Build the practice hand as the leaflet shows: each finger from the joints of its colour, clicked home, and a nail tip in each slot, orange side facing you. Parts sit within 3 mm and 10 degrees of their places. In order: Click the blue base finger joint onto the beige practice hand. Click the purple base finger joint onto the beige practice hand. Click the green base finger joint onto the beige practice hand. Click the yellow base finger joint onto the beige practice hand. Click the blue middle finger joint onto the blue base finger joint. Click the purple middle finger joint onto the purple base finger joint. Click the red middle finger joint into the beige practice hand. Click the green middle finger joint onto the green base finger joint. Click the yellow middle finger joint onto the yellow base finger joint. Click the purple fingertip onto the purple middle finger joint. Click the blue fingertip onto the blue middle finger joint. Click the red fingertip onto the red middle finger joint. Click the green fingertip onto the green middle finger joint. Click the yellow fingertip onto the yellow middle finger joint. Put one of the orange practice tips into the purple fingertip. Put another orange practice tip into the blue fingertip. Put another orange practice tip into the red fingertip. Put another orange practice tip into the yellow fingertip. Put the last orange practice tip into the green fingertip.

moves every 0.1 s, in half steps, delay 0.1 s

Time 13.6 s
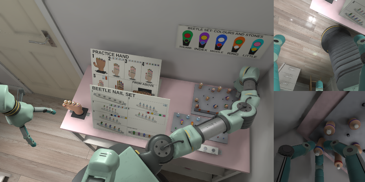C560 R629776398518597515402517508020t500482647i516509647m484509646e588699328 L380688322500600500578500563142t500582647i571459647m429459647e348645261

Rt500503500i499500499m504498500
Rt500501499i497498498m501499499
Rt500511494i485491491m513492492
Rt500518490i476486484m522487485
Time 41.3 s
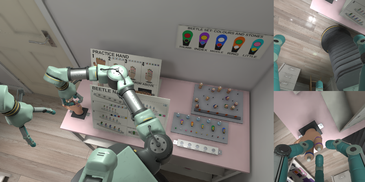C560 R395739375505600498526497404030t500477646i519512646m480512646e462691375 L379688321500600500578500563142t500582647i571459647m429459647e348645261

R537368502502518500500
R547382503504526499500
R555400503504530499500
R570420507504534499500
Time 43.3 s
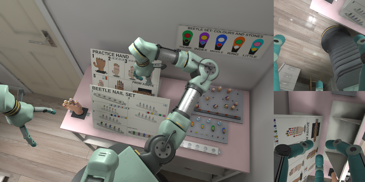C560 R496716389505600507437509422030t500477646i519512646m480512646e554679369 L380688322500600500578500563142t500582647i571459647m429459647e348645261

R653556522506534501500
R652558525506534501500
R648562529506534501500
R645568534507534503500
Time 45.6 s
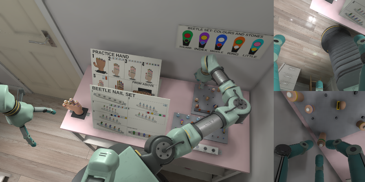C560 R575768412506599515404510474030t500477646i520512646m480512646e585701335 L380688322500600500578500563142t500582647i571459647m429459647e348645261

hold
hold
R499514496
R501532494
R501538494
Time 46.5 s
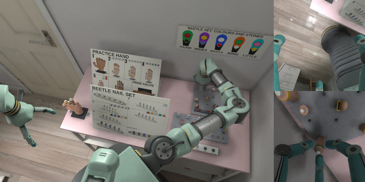C560 R575774412506599514404510474030t500477646i520512646m480512646e585702335 L380688322500600500578500563142t500582647i571459647m429459647e348645261

R499496496
hold
Rt500503500i497498500m503498500
Rt500504500m504498500
Rt500504500i497498500m504498500
Rt500504500i496498500m504498500
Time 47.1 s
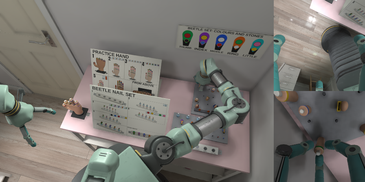C560 R575775412506599515404510474025t500480646i518511646m482511646e585702335 L380688322500600500578500563142t500582647i571459647m429459647e348645261

Rt500504500i497498500m504498500
Rt500504500i496498500m504498500
Rt500502500i499499500m504497500
Rm501499500
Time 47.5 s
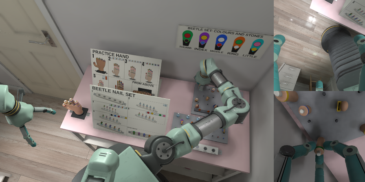C560 R575775412506599515404510474017t500484647i515509647m486509647e585702335 L380688322500600500578500563142t500582647i571459647m429459647e348645261

Rt500510495i487492493m512493493
Rt500519489i476486484m523487484
R500494498
R500476498t500517491i478487485m521488486
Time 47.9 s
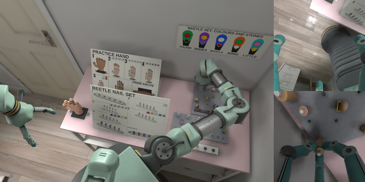C560 R575775412506599514404510474014t500485646i513508646m488507646e585702335 L380688322500600500578500563142t500582647i571459647m429459647e348645261

R497456496
R491438493e503492495
R478428487500498500500e504488497
R456424479500490500500e505490493
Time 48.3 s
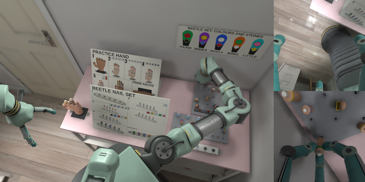C560 R575769412506599515404510474013t500486646i513508646m488507646e585701334 L380688322500600500578500563142t500582647i571459647m429459647e348645261

R432424468500480500500e505488493
R406428456500466498500t500519489i476485482m523486483e505488493
R386432447500454498500t500521487i473483479m526484480e502486500
R372436443500446498500t500524485i470482476m528483477e497486509
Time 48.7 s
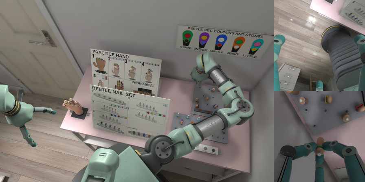C560 R565757407505599515407510465013t500486646i513508646m488507646e586699332 L380688322500600500578500563142t500582647i571459647m429459647e348645261

R363438443500444500500
R360434447500442500500t500523486
R359434451500442498500i471482476
R358428458500442498500
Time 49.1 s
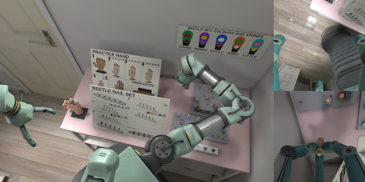C560 R542747399501599517423511437013t500486645i513508646m488507645e586696334 L380688322500600500578500563142t500582647i571459647m429459647e348645261

R358424462498442498500
R362420469498442500500
R362418473498442500500
R363414479500442500500
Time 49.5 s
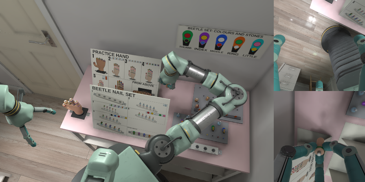C560 R518734392497599516449512415013t500486645i513508646m488507645e579690346 L380688322500600500578500563142t500582647i571459647m429459647e348645261

R363412479500442498500t500521487i473483479m525485481
R361412481500442498500t500516491i479486485m520488487
R361414481500442498500e387436583
R361418481500444498500e378434574
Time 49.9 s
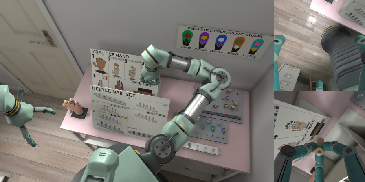C560 R494720389493599514481512403013t500486645i513508646m488507645e563683363 L380688322500600500578500563142t500582647i571459647m429459647e348645261

R361424481500444498500e374432562
R357434480498442498500
R353444481498442498500
R349456481500442498500t500518490i477485484m521488485
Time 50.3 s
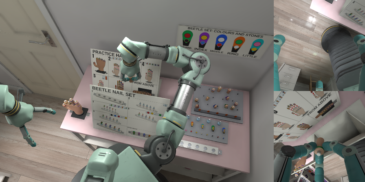C560 R470708387490599510514511402013t500485645i513508646m488507645e543671374 L380688322500600500578500563142t500582647i571459647m429459647e348645261

R347466482500442498500t500517491i479486485m520489487
R345478480500442498500t500518491i477485484m521488486
R343486480500444498500t500520489i475484481m524486483
R343496478498444498500t500523486i472482478m527484480
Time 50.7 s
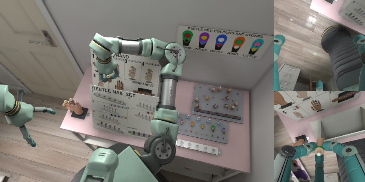C560 R444702384489599505547510412013t500485646i513508646m488507645e518663380 L380688322500600500578500563142t500582647i571459647m429459647e348645261

R343504478498444500500t500524485i471482476m528484478
R345516480498442500500
R351526481500442500500
R364540483500442498500
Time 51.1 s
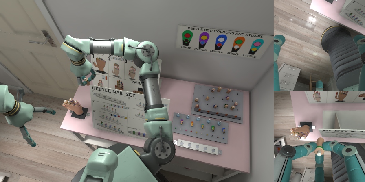C560 R417702381490599500573508433013t500486645i513507646m489507645e492660379 L379688322500600500578500563142t500582647i571459647m429459647e348645261

R378552483500444498500
R388572485500448498500
R397588488500456500500
R417598489500468500500
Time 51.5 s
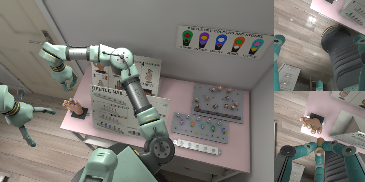C560 R395711379492600496592505461013t500486645i513508646m489507645e469663373 L379688321500600500578500563142t500582647i571459647m429459647e348645261

R440596493500482500500
R469582495
R488566498500498502500t500521488i473483479m524485482
R500540498t500517491i479486485m519488487
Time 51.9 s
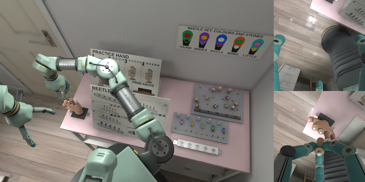C560 R382727377494600494597504475013t500486645i513508646m489507645e456673369 L379688321500600500578500563142t500582647i571459647m429459647e348645261

R504518499
hold
hold
hold
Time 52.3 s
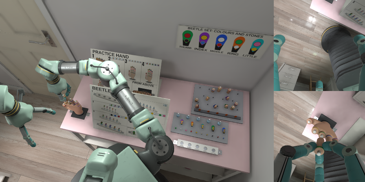C560 R382732377493600494597505475013t500485646i513507646m488507645e456676370 L379688321500600500578500563142t500582647i571459647m429459647e348645260

hold
hold
R506498499
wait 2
R504498497
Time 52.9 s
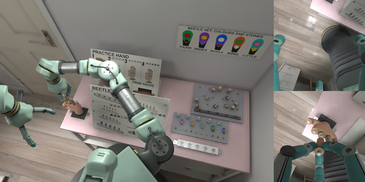C560 R382733377493600494597505475013t500485646i513507646m488507645e457676370 L379688321500600500578500563142t500582647i571459647m429459647e348645260

R504498497
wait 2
R504510497502500500500
R504522497
R504526497502500502500
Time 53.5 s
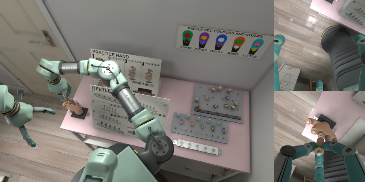C560 R382734377493600495597505475013t500485646i513507646m488507645e457676370 L379688321500600500578500563142t500582647i571459647m429459647e348645261

R504520497t501517491m518488488
R504514497
R504512497
hold
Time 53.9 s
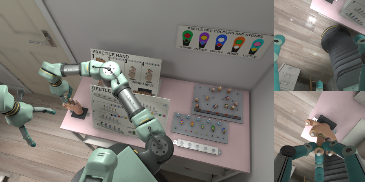C560 R383738377492600496597506475013t500485646i513507646m488507645e458679371 L379688321500600500578500563142t500582647i571459647m429459647e348645261

hold
Rt501520489i476484482m522487485
Rt501522487i473483479m524485482
Rt501525485i471482476m527484479
Rt501524485
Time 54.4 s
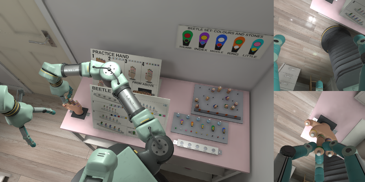C560 R383738377492600496597506475013t500485646i513507646m488507645e458680371 L379688321500600500578500563142t500582647i571459647m429459647e348645261

R502508498t501524485
R502514498t501524485
R502520498
R504522497
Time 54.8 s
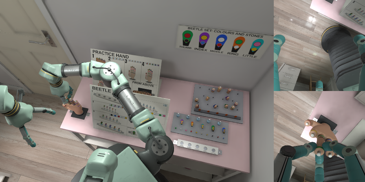C560 R383738377492600496597507475012t500486645i513507645m488507645e458680371 L379688321500600500578500563142t500582647i571459647m429459647e348645261

hold
hold
R502502500500500498500
R504494499
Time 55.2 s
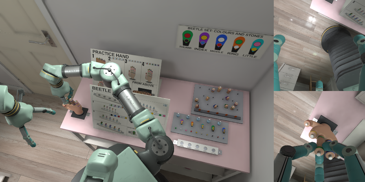C560 R383740377492600496597507475012t500486645i513507645m488507645e458681372 L379688321500600500578500563142t500582647i571459647m429459647e348645261

R504492497
hold
Rt501519489i477484483m521487486
Rt501518490i478485484m520488487
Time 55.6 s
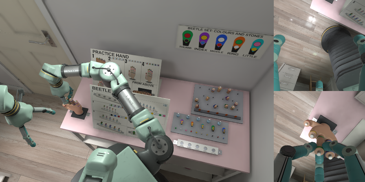C560 R383740377493600496597506475012t500486645i513507645m488507645e457680371 L379688322500600500578500563142t500582647i571459647m429459647e348645261

Rt501521488i475483481m523486484
Rt501517491i479486486m519489488
Rt500506497i492495496m507496496
Rt500499500i501500500m499500500
Rt500498500i502501500m498501500
Rt500497500i502501500m498501500
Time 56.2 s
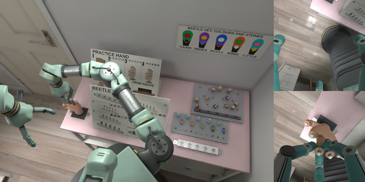C560 R383739377493600496597506475015t500484646i514508646m487507646e457680371 L379688321500600500578500563142t500582647i571459647m429459647e348645260

Rt500497499i503502499m497502499
Rt500496500i504502500m495503500
hold
R502494500t500498501i502502501
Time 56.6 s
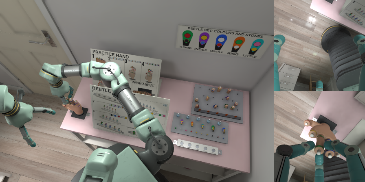C560 R383739377493600496597506475023t500480646i517510646m484509645e457680371 L379688321500600500578500563142t500582647i571459647m429459647e348645260

R502478500t500498501m498501501
R506456499
R520430499500502500500i501500500
R540412500500508500500
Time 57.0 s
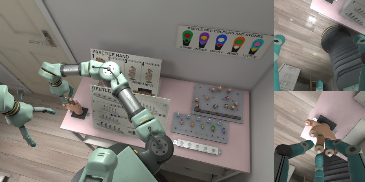C560 R383736377493600496597506475029t500477647i519511647m481511646e457678371 L379688321500600500578500563142t500582647i571459647m429459647e348645261

R568400506502520500500
R590400508502534500500
R609412511500544500500e598460533
R619428512500552500500
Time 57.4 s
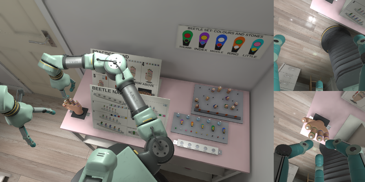C560 R392721378492600497594506466030t500477647i520511647m480511647e467668374 L379688321500600500578500563142t500582647i571459647m429459647e348645260

R634444513500554500500
R648456513502556500500
R658470514502554500500
R664482515502556500500
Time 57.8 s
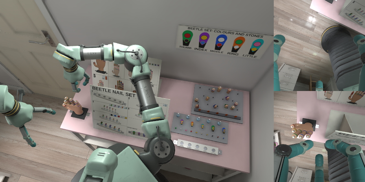C560 R413710381491600500579507439030t500477647i520511647m480511647e488664380 L379688321500600500578500563142t500582647i571459647m429459647e348645261

R666492514500556500500
R667498516500556500500
R667506516500554500500
R665512517500554500500
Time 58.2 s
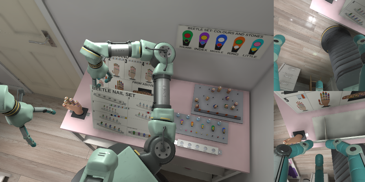C560 R441709384491600504554509417030t500477647i520511647m480511647e515666381 L380688322500600500578500563142t500582647i571459647m429459647e348645261

R664518515500554500500
R662522513502556500500
R662528513502556500500
R660534513502554500500
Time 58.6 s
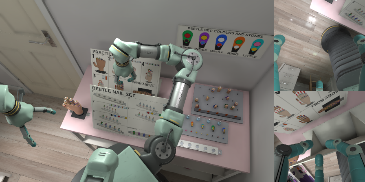C560 R470711387492599507525509404030t500477647i520511647m480511647e542672375 L380688322500600500578500563142t500582647i571459647m429459647e348645261

R658540514500554502500
R658542514502554502500
R658542516502556502500
R656544516502556500500
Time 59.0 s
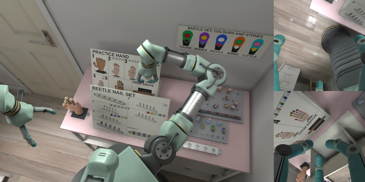C560 R497718390493599511493510401030t500477647i520511647m480511647e564682362 L380688322500600500578500563142t500582647i571459647m429459647e348645261

R656546516500556502500
R654550516500554502500
R654552516502554502500e559546410
R653554518502554502500e547544416
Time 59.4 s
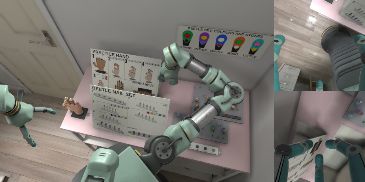C560 R524727393496599513461510409030t500477647i520511647m480511647e579692345 L380688322500600500578500563142t500582647i571459647m429459647e348645261

R653558518502556502500e539542423
R651560521502556502500e530536433
R651564521502556502500e522536444
R649562521502554502500e514534457
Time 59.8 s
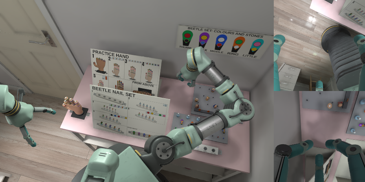C560 R550737397498599514433509426030t500477647i520511647m480511647e587699331 L380688322500600500578500563142t500582647i571459647m429459647e348645261

R649564521502554502500
R647566521502554502500
R647568523502552502500
R641570522502546502500
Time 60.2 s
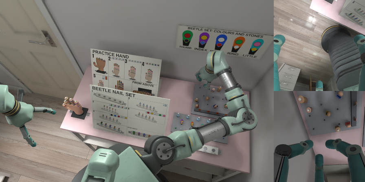C560 R576748401501599515413508451030t500477647i520511647m480511647e589705324 L380688322500600500578500563142t500582647i571459647m429459647e348645261

R627572521502534502500
R602572516502522500500
R564566510
R531554505
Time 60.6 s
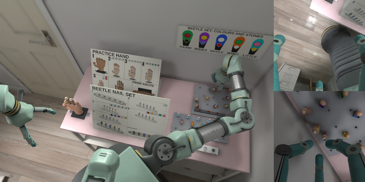C560 R598761404503599514404507472030t500477647i520511647m480511647e588708326 L380688322500600500578500563142t500582647i571459647m429459647e348645261

R508532501
hold
R498500498502500500500
hold
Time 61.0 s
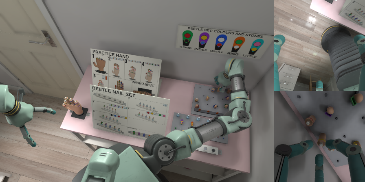C560 R603769405504599515404508474030t500477647i520511647m480511647e587710327 L380688322500600500578500563142t500582647i571459647m429459647e348645260

hold
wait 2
R497496496
hold
hold
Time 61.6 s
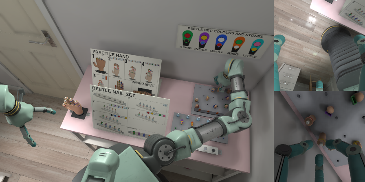C560 R602769405504599515404508474030t500477647i520511647m480511647e587710327 L380688322500600500578500563142t500582647i571459647m429459647e348645261

hold
R499514494
R499530494
R499536494
R499530496
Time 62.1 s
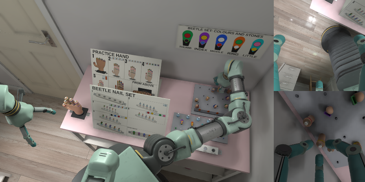C560 R602771405504599515404508474030t500477647i520511647m480511647e587711326 L380688322500600500578500563142t500582647i571459647m429459647e348645261

R499516496
hold
hold
hold
